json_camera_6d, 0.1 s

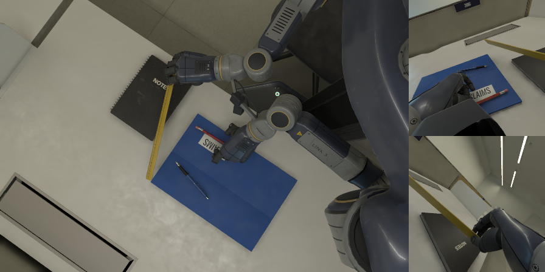R -84 -148 871, -58 4 81, -81 -3 -58, 0, tips 16 40 124, 22 54 125, 4 51 125, -12 49 122, -27 50 109. L 47 16 919, -31 -10 95, 51 -85 8, 28, tips 16 -18 106, 16 -77 107, 6 -44 74, -10 -40 66, -21 -39 59. Camera 943, 0 -9 -100
{"right": {"position": [-0.084, -0.148, 0.871], "rotation": [-0.008, 0.999, -0.049, -0.813, -0.035, -0.582], "gripper": 0.000, "thumb": [0.016, 0.040, 0.124], "index": [0.022, 0.054, 0.125], "middle": [0.004, 0.051, 0.125], "ring": [-0.012, 0.049, 0.122], "little": [-0.027, 0.050, 0.109]}, "left": {"position": [0.047, 0.016, 0.919], "rotation": [-0.800, -0.511, -0.314, 0.514, -0.854, 0.081], "gripper": 0.028, "thumb": [0.016, -0.018, 0.106], "index": [0.016, -0.077, 0.107], "middle": [0.006, -0.044, 0.074], "ring": [-0.010, -0.040, 0.066], "little": [-0.021, -0.039, 0.059]}}

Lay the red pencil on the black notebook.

{"right": {"position": [-0.088, -0.174, 0.873], "rotation": [-0.158, 0.986, -0.046, -0.778, -0.153, -0.609], "gripper": 0.000, "thumb": [0.017, 0.054, 0.118], "index": [0.020, 0.046, 0.122], "middle": [0.004, 0.047, 0.122], "ring": [-0.012, 0.046, 0.121], "little": [-0.027, 0.051, 0.109]}, "left": {"position": [0.047, 0.016, 0.919], "rotation": [-0.800, -0.511, -0.314, 0.514, -0.854, 0.081], "gripper": 0.028, "thumb": [0.016, -0.017, 0.107], "index": [0.016, -0.076, 0.107], "middle": [0.006, -0.043, 0.074], "ring": [-0.010, -0.040, 0.066], "little": [-0.021, -0.040, 0.059]}}
